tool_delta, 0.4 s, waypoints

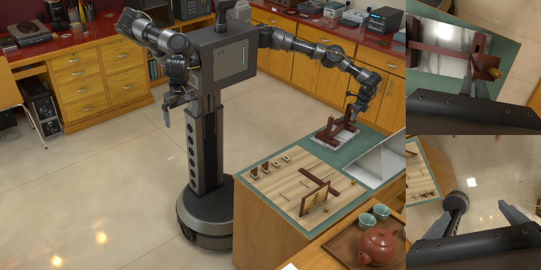R -107 788 1182, 0 100 0, -82 0 -58, 110. L 824 1226 1798, -14 98 16, 74 0 67, 9. Base. Camera 1332, -2 59 81, 100 3 0

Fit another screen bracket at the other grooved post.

R500500500 L502500507502500499491 B500500500
